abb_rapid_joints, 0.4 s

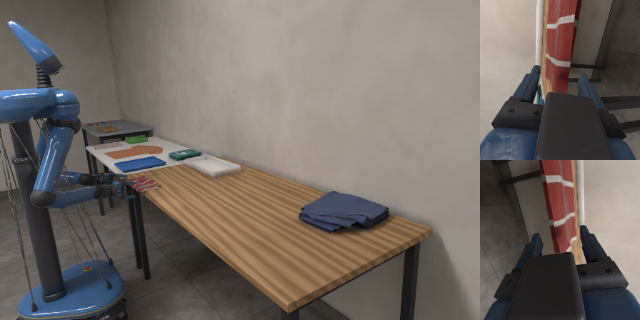R joints -35 -40 122 -75 -22 -11, 376 -104 6, 95 23 -23, 22 5 97, 70. L joints -42 -38 121 -75 -28 -10, 377 85 7, 94 -24 -23, -22 6 -97, 70. Torso joints 577. Base. Camera -123 -2041 628, 53 81 -24, 83 -56 -5
T_ROB_R: MoveAbsJ [-35.3,-40.0,121.8,-75.1,-21.8,-10.7], vmax, fine, tool0;
T_ROB_R: g_MoveTo 69.6;
T_ROB_L: MoveAbsJ [-41.7,-38.2,121.3,-74.6,-27.8,-10.5], vmax, fine, tool0;
T_ROB_L: g_MoveTo 69.7;
Set_torso [576.9];
Set_base [0.0,0.0,0.0];

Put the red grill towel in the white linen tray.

T_ROB_R: MoveAbsJ [-36.0,-38.5,120.8,-75.0,-24.4,-10.4], vmax, fine, tool0;
T_ROB_L: MoveAbsJ [-42.4,-36.6,120.0,-75.9,-30.5,-8.9], vmax, fine, tool0;
Set_base [0.1,-0.1,0.0];
